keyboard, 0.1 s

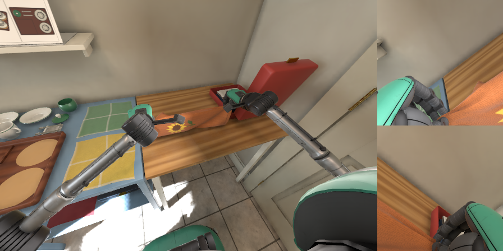R 197 361 487, -2 92 39, -23 -38 89, 0, tips 16 47 122, 18 61 126, 3 56 125, -12 51 122, -28 53 109. L -144 360 362, -12 93 36, 31 38 -87, 0, tips 16 -46 122, 20 -61 126, 4 -58 125, -12 -54 122, -28 -56 109. Base. Head -17 38. Camera 1281, 3 71 70, 100 -4 0

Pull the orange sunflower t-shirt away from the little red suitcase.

R> d3 f7 s7 L> d2 f7 s7
